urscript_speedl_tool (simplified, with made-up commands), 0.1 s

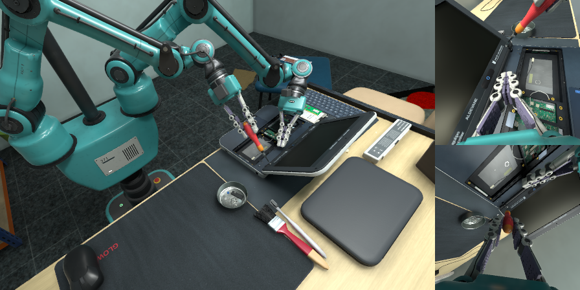R 41 471 516, 46 72 -52, 85 -53 0, 20. L 152 569 544, -34 57 -75, -91 0 42, 0. Camera 620, -8 71 70, 99 11 0

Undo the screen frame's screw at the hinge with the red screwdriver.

right: speedl(in_tool([0.000, 0.000, 0.000, 0.00, 0.00, 0.00]), a=5)
right: rq_move(255)
left: speedl(in_tool([0.000, 0.000, 0.000, 0.00, 0.00, 0.00]), a=5)
left: rq_move(255)
